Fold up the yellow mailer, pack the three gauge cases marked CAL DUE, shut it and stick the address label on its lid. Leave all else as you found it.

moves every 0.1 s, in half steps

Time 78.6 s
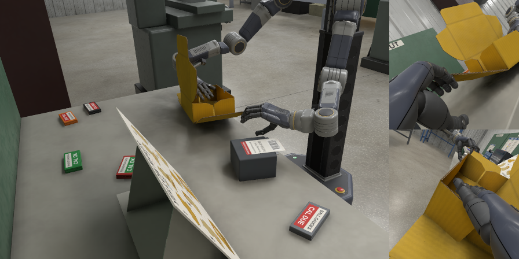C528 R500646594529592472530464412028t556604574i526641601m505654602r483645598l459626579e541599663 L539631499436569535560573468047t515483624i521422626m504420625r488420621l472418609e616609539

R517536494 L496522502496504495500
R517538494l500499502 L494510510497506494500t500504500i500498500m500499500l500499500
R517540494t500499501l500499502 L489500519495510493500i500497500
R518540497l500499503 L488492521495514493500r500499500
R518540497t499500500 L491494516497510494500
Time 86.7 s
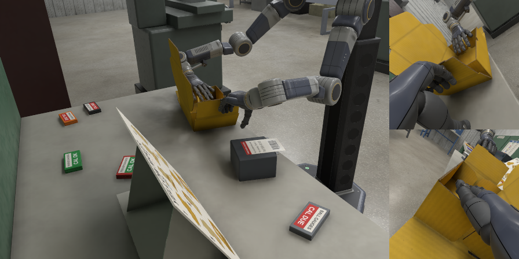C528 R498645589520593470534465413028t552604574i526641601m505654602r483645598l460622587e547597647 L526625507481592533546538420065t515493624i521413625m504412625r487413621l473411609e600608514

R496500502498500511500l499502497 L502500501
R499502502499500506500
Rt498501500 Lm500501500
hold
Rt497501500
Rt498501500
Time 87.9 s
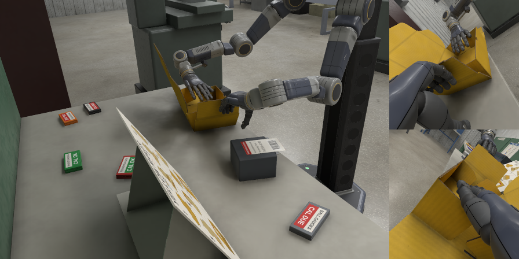C528 R497645589516594469535465413027t549605574i526641600m505654602r483645598l460621587e548598648 L526625506481592533546538420064t515493624i521413625m504413625r487413621l473411609e600608514

Lt500499500i500502500m500501500r500501500l500501500
L506500497505492503500
Rt501499500 L514504492511482509500t500498500i500503500m500502500r500502500l500502500
Rt502499500 L520510489515476511500t500496500i500503500m500501500
Rt501499500 L520514489518474513500t501491500i500505500m500502500r500503500l500503500
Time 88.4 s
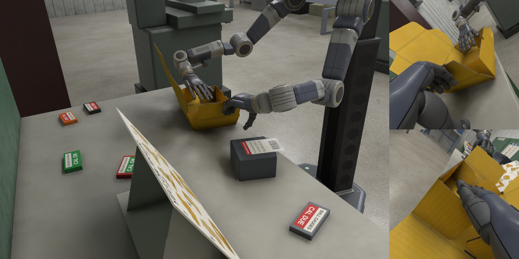C528 R497645589516594469535465413027t551605574i526641600m505654602r483645598l460621587e548598648 L528626505472589537553546429060t515491624i521416625m504415625r487415621l473413609e605612517

Rt500501500 L520520489517472514500t501485499i500508500m500504500
L521526487516472516500t501483498i500510500m500506499r500503500l500503500
R501492505502502497500t498501500 L524530486516472516500t499504500i501500500m500502500
R499476509501506494500t501499500 L524534486514472515500i500496500
R500472507504512486500 L517526491509480512500r500501500
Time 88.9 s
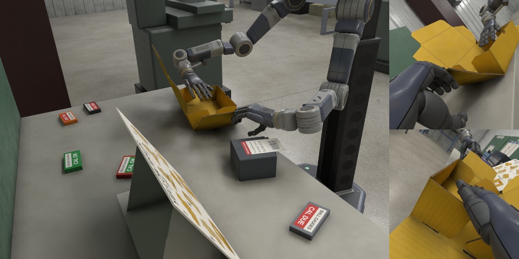C528 R496643590518594469533465412027t550606574i526641600m505654602r483645598l460622587e548598649 L533633501450577539561564453047t515483624i521421625m504420625r487418621l473417609e615619528

R504480505506518478500t504499500 L508512498505490507500
R506484501508522474500t504499500 L503502499502496501500
R509486501509524473500 L502500501
R509488501509524473500
R509492501506522473500
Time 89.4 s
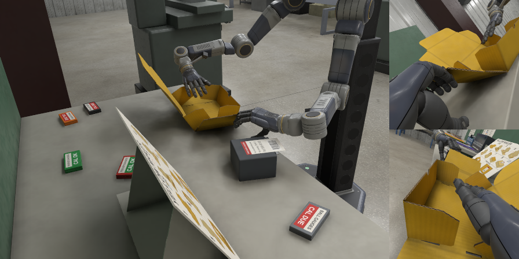C528 R498638590533590471506468406029t555604574i526641600m505654602r483645598l460622587e549600650 L534635500446575538561566457053t515487624i521420625m504419625r488419621l473417609e616620530

R509504501505516480500
R510522503
R517530507500498496500
R526530511497492494500
R525524510496490495500
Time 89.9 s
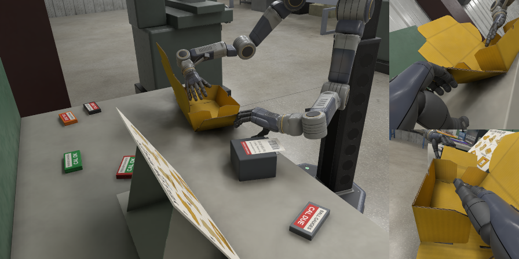C528 R502642591540587471498469405029t555604574i526641600m505654602r483645598l460622587e552602650 L534635501446575538561566457053t515487624i521420625m504419625r488419621l473417609e616620530

R515518506498494496500
hold
R508510502
hold
hold
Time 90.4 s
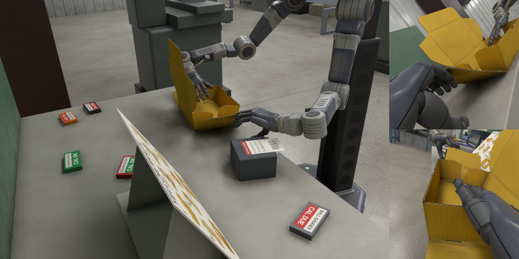C528 R503643592541586471500468405029t555604574i526641600m505654602r483645598l460622587e552602650 L534635501446575538561566457053t515487624i521420625m504419625r488419621l473417609e616620530

R506510501 L519500507
L541500512
L565500519
L576498528t500502500i500498500m500498500r500498500l500497500
R509506501501498494500 L557492542505494496500
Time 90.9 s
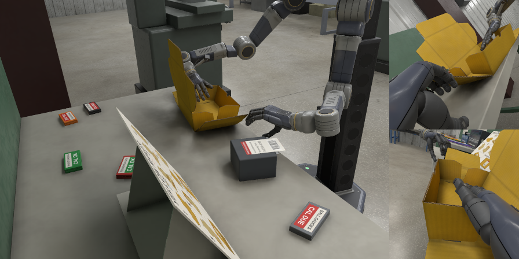C528 R503643592541586471500468405029t555604574i526641600m505654602r483645598l460622587e552602650 L546635505446575538561566457053t514487624i521419625m504419625r487419621l473416609e623623537

R511502502503498488500 L526482550510486490500t501504500i500496500m500497500r500496500l500497500
R508502502 L501476554512482486500t501504500i500496500m500496500r500496500l500498500
L488474553512482486500l500497500
L483474553512482486500t500504500i500496500m500495500r500496500
L482474552512480486500m500497500l500497499
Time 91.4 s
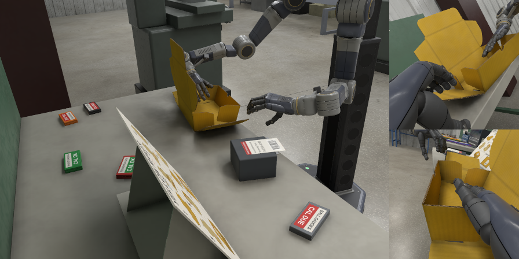C528 R504643592545584472499469405029t555604574i526641600m505654602r483645598l460622587e551601650 L548630517448577538573563473063t515492624i521414625m504414625r487414621l472411609e632624551

L482474552514480487500t500505500i500495500m500495500r500495500l500496499
L484474551514480487500i500497500m500497500r500497500l500497499
L483476550512480486500t500506500i500495500m500495500r500495500l500496498
L482478547511482488500t500503500i500497500m500497500r500497500l500498499
L480482542509484492500t500506500i500494500m500495500r500494500l500495498
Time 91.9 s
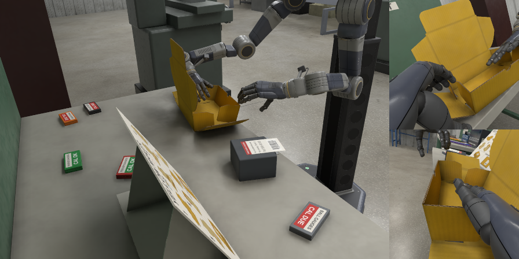C528 R504643592545584472499469405029t555604574i526641600m505654602r483645598l460622587e551601650 L542623532452579538584553497077t515499624i521407625m504407625r487407622l472406607e641623558

L479490536506486494500t500503500i500497500r500497500l500497499
L475498532504486498500t500506500i500495500m500494500r500494500l500496498
L472504525503488499500t500503500m500496500r500497500
L471508522502490501500t500505500i500495500m500494500r500494500l500495498
L470512520501490503500m500497500l500497499
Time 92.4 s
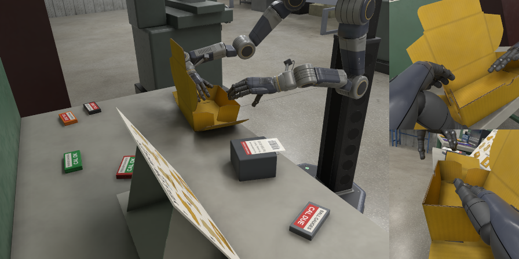C528 R504643592545584472499469405029t555604574i526641600m505654602r483645598l460622587e551601650 L534622540449579535586551509091t515506624i521400625m504400625r487400622l472400605e644623559

L468514519501490503500t500505499i500496500m500495500r500495500l500496498
L466514515501490503500i500497499
L462512510499492502500t500503499i500497499m500496500r500497500
Rt501500500 L458508501499494502500l500499499
L457506494
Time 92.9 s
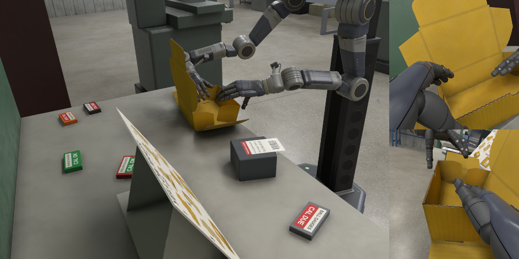C528 R504643592545584472499469405029t556604574i526641600m505654602r483645598l460622587e551601650 L525625543446578531584552515096t515511623i521395624m504394625r487394622l472396603e642623556

L462504490
Rt501499500 L474500492
R503504499500498500500 L487500495
R501512498497498510500t499500500
R497522498494498522500t499500500
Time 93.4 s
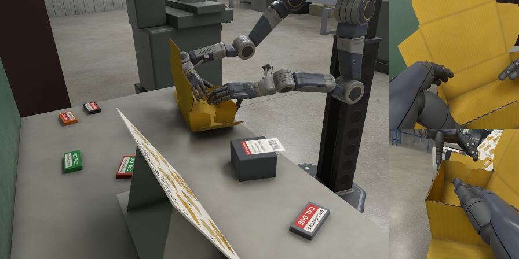C528 R503643592543586471500468405030t557603574i526641600m505654602r483645598l460622587e551602650 L517626541445578531584552516096t515513623i521395624m503394625r487393622l473399604e637624552

R496528500495498520500t501499500i500500499
R501538498497498512500t502499501
R504538498498500508500t503499501i500500499 L500500500
R502526497t503499501i501504495 L503498499
R503520499t498501500 L519498504
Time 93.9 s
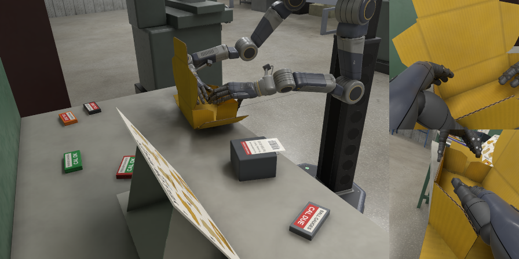C528 R501648591530590468504465406029t559602575i526639603m505653602r483645598l460622587e554604650 L518626542445578531584553516096t515512623i521395624m503394625r487393622l473399604e637624552

Rt496502500 L538498506t500499501i500501501m501501500r500501500l499497499
R505516499i500504495 L558496504500502500500
Rt499500500 L567494500500504500500t500496501i500503501m500504500r500504500l499500500
R505506499t501500500 L561494491500506500500l500501501
Rt500500499 L549494482500510500500t500495501i500502500m500503500r500503500
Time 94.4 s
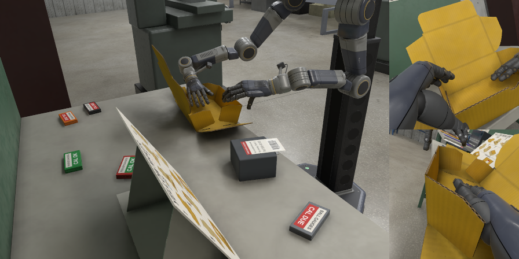C528 R501651591532589468504465406029t556603575i526641601m505653602r483645598l460622586e553604650 L532625542446578532584553514096t515509624i521399626m504397625r487397622l472398603e647622560

L543492478500512500500t500495502i500499500m500501500r500503500l501503501
Rt498501500l500501499 L539492476500510500500t500487503i500503501m500502500r500504500l500503502
Rt494502500 L536496474500510500500t500497500i500499499m500505500r500504500l500503501
Rt498501500l500501498 L535498476500510500500i500503499r500505500l500503501
Rt501500500l500502497 L531498474499510502500i500503499m500505500r500504500l500501501
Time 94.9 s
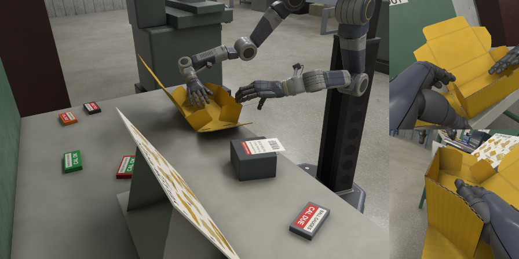C528 R501651591533589468504465406028t553605574i526641600m505653602r483645598l460623586e553603650 L542624536449578537585553506084t515502626i521403627m504402625r487403622l472403606e646622563

Rl500501498 L528500472496510502500t500498499i500505499m500505500r500505500l500503502
L524506470495510504500t500500499i500501499m500505500r500504500
Rt501499500 L521508468494510503500t500497500i500502500m500505500r500505500l500502501
Rt500499500 L516512465493510505500t500497500i500503500m500505500r500504500l500503501
Rt500500501 L511514465491510508500t500492500m500505500r500505500l500505501
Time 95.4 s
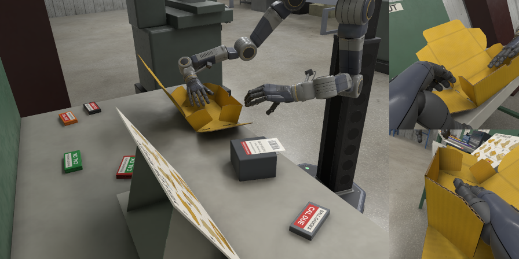C528 R501650591533589468504465406029t556604574i526641600m505653602r483645598l460622587e553603650 L548625527449578538583556495076t515500625i521409626m504409625r487410622l472407608e641623560

L508516466490508510500t500497500i500503500m500505500r500504500l500503501
L508518463488508509500t500494500i500503500m500505500r500505500l500505501
L508518463488510509500t500497500m500505500r500504500
L508518463490510510500t500493500i501506500m500505500r500505500l500506500
L508518463490510510500t500497500i501503500m500504500r500504500
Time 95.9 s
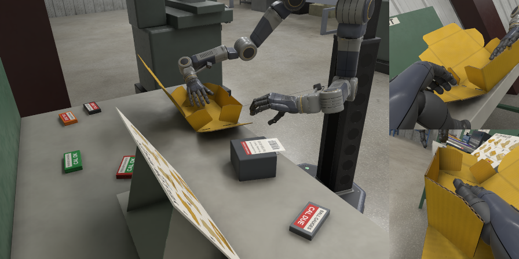C528 R501650591533589468504465406029t556604575i526641600m505653602r483645598l460622587e553603650 L550630517445576534576563482061t515492625i521414626m504417625r487417622l472415610e635624555

L508518463488508509500t500493500i500506500m500505500r500505500l500504500
L507518465488508509500t500497500m500504500r500504500l500503500
L507516465488510509500t500496500m500505500r500505500l500505500
L506514466491508508500t500496500i500505500
L506512473492506507500l500502500
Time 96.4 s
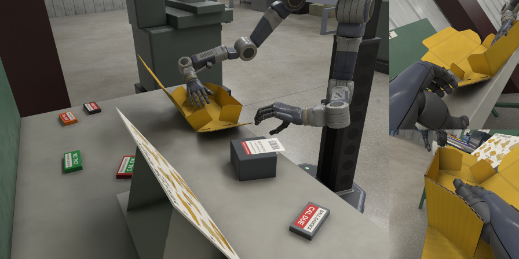C528 R501651591533589468504465406029t556604575i526641600m505653602r483645598l460622587e553603650 L551635507441575531568566469048t515485625i521420626m504424625r488424622l472422609e629624548

L504508486i500502500m500501500
L502502497t501490498i500505499m500503499
Lt500498500i500502500m499500500
Li500501500m500499500
hold
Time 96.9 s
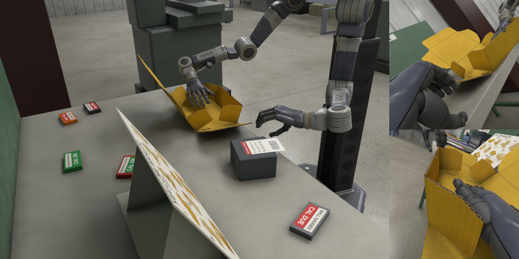C528 R501651591533589468504465406029t556604575i526641600m505653602r483645598l460622587e553603650 L552636505441575530567567467041t515481625i521425626m504425625r488424622l472422609e627624546

hold
R503498502
R505496503
R505496503
hold
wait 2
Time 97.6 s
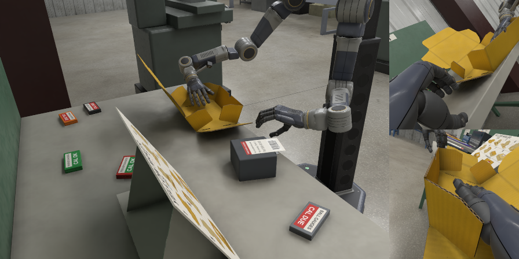C528 R502650591533589468504465406029t556604575i526641600m505653602r483645598l460622587e554604650 L552636505441575530567567467041t515481625i521425626m504425625r488424622l472422609e627624546

R497484505 L506482510
R493468512 L510462519t500502500i500499500m500499500r500499500l500499500
R490456522 L508444535498502496500
R493450528e491490520 L502434548495504493500t500504500i500497500m500497500r500497500l500497500
R494442534501504498500 L487444550494504487500i500497500m500497500r500497500l500497500
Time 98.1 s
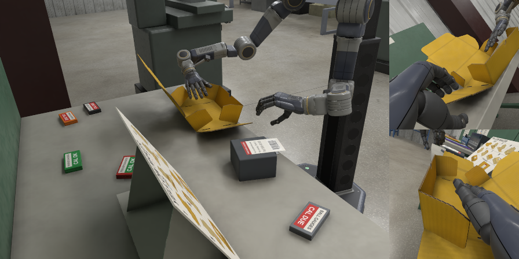C528 R500643594532589468504465406029t556604575i526641600m505653602r483645598l460622587e553603653 L553627510442576529568565465044t515483625i521424626m504424625r487424622l472422609e630624549

R495438532503512499500 L472462548494504483500t500503500i500497500m500497500r500497500l500497500
R496448523505522499500 L467474545493506480500t500504500i500496500m500496500r500496500l500496500
R496460514506530497500 L465476544491506479500
R497468505506534497500 L463478543491506479500t500505500i500495500m500495500r500495500l501497500
R496474502508536498500 L463478543491506479500m500497500l500497500
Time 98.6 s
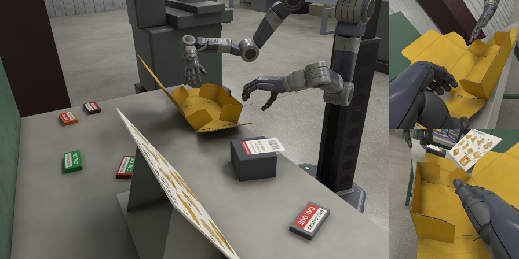C528 R498629601527590466483470406029t556604575i526641600m505653602r483645598l460622587e558608657 L544618524461588526577547457056t515488625i521418626m504418625r487418622l472415609e626624545

R497478501508536498500 L463478543490506481500t500505500i500495500m500495500r500494500l500495500
R497480501508534498500 L463480543490506481500r500496500e461492464
R498480499508534498500 L460484541489508482500t500506500i500494500m500494500r500495500l501498499
R498480499508536498500 L456488539487512486500r500496500l500497499
R498480499509536496500 L450492538484516491500t500506500i500495500m500495500r500495500l500495498
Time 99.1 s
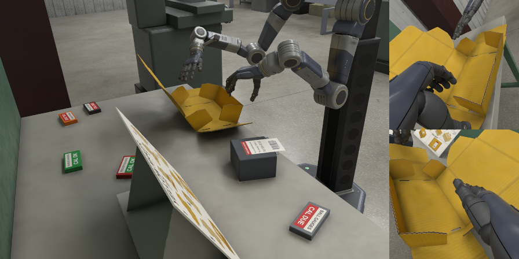C528 R496623601517593466451478416029t556604575i526641600m505653602r483645598l460622587e566613657 L533614535480596519580527447071t515496625i521410626m504410625r487410622l473411609e614621536

R498478499509534496500 L448496534482520494500t500505500i500495500m500495500r500495500l499493497
R498478499508534498500 L444502530480524498500t500505500i500495500m500495500r500495500l500494498
R498480499507534500500 L440506528478528501500t500505500i500495500m500495500r500495500l500494497
R498482499507528500500 L441510526478528506500m500496500r500496500l499494498
R500486500505518499500 L441512526478528506500t500504500i500496500m500495500r500495500l499495498
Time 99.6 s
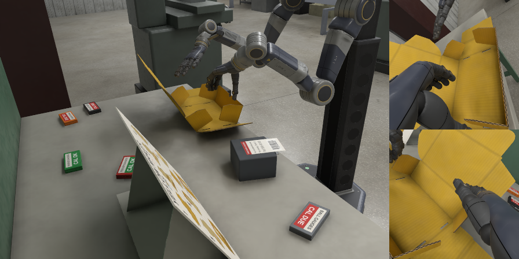C528 R495618601509595469426485434029t556604575i526641600m505653602r483645598l460622587e570615656 L517615542484599504566513426086t514504625i521403626m504403625r487402622l472403606e599614530

R501492498503508499500 L440518528479528504500m500497500l500497499
R503498499500502500500 L442528529481528505500t501503500i500497500m500497500r500497500l500498499
R502500501 L450554531486522504500
L459578534491512504500
L473588531496506502500
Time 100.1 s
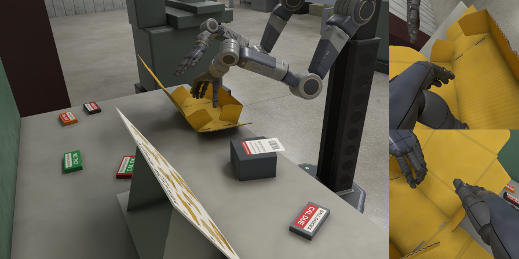C528 R494618600508595470424486437029t556604575i526641600m505653602r483645598l460622587e570615656 L501628550482598492548502412094t515507625i521398626m504399625r487398622l472400605e590609530

L484584523499502502500
L494570515
L499558506
L501546503
L502534501
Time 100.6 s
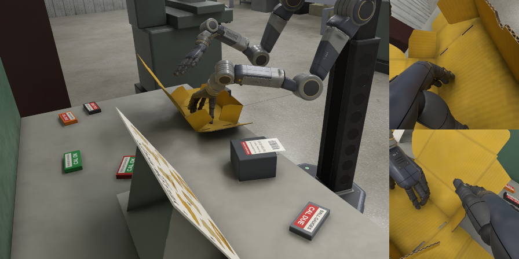C528 R495617601508595470424486437029t556604575i526641600m505653602r483645598l460622587e570615656 L498644554480598492547502412096t515510624i521399626m504399625r487398622l472400605e592611533

L505534499t500495501i500499499m500501500
Lt501490502i500501500m500502500
L502534497t501486503i501502500m500503500
L503534495t501486503
Lt501488503i501500500m500501500
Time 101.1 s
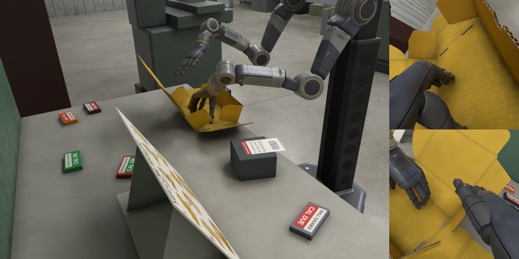C528 R495617601508595470424486436029t556604575i526641600m505653602r483645598l460622587e569615656 L498644554480598491547502412094t514510623i520401626m504401625r487398622l472400605e592611533

Lt501490502
R497502498 Lt501491502i501499500m500499500
R495504497 Lt501492502
Lt501493502i501499500
Lt501494502i501499500m500499500
hold
Lt501493502
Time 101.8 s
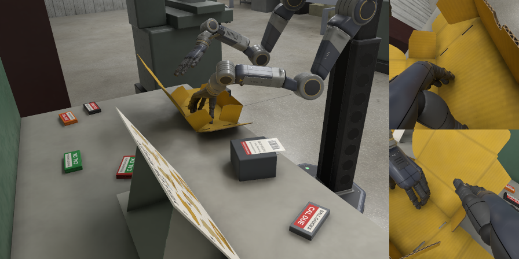C528 R495618600508595470424486436029t556604575i526641600m505653602r483645598l460622587e569615656 L498644554479598492547502412095t514510624i520399626m504400625r487398622l472400605e592611533

R497500498t501500500i500502497l500501499 Lt501490502i500502500m500501500
Rt514488506i499496504m500496504r500499501
Rt523462524i497484514m500484513r501493507l501499501
Rt509432540i496473519m499472518r503483514l504493508
Rt470412544i496473516m499467516r504475517l507490510
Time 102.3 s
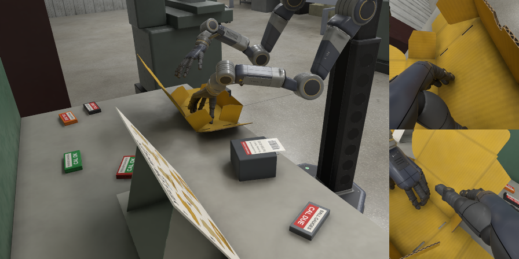C528 R494618600508595470424486437046t577570597i523623616m504637615r484637605l462620589e569615656 L498644554480598491547502412095t514511623i520401626m504401625r487398622l472400605e592611533

Rt441419526m500474510r503477514l510485513
Rt453450508i499494502m500481505r502484508l507489508
Rt472476497r501487505l504494504
Rt490491498l501499501
Rt494496499 Lt501490503i501500500
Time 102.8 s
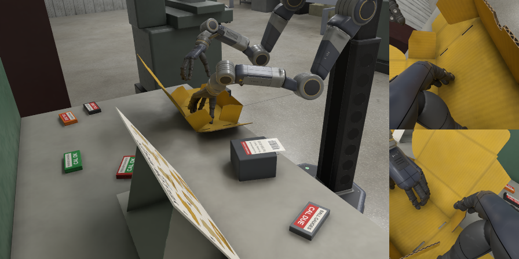C528 R494618601508595470424486437096t518489623i521602625m504607625r487608621l471602603e569615656 L498644554480598491547502412095t514511623i520401626m504401625r487398622l472400605e592611533

Rt497499500 Lt501491502i501499500
Lt501492502
Lt501490502i501501500
R491510504502508497500 Lt501484503i500504501m500502500
R482524511503520490500 Lt501486503
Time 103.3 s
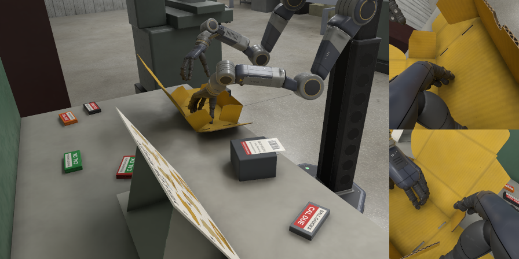C528 R494618601508595470422487438096t515488623i521602626m504607625r487607621l472604602e569615656 L498644554480598491547502412095t514510624i520399626m504401625r487398622l472400605e592611533

R478534515504526486500 Lt501489503i500503501m500500501
R477540516505530484500 Lt501492502i501502501m500498500
R476556514504528486500 Lt501494502
R478572506500520488500 Lt501492502m500498500
R491576483498516492500 Lt501489502i500503501
